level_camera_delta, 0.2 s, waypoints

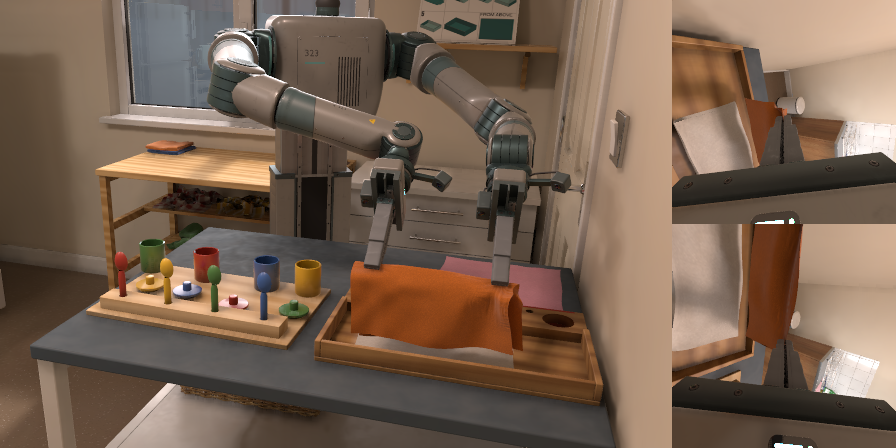R 67 351 904, -21 56 -80, -14 -83 -54, 2. L 250 352 855, -21 56 -80, -14 -83 -54, 2. Base. Camera 505, 1 30 95, 100 -3 0

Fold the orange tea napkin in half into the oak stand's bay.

R500500500500500500502 L500500500500500500503 B500500500
